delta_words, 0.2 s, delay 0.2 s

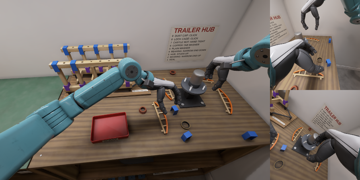R 304 319 357, 0 100 0, 6 0 100, 50, tips 15 14 124, 21 79 126, 4 79 125. L 142 381 281, 36 81 -47, -81 1 -59, 58, tips 15 -11 125, 21 -83 126, 4 -83 125. Base. Head 3 46. Camera 560, 0 72 70, 100 0 0

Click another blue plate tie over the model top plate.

R right 0 tipaway 0t500499500m500500500 L right 68 down 82 near 32 tipaway 1 cw 8 tipleft 1 open 1t500500500i500500500m500501500 B500500500
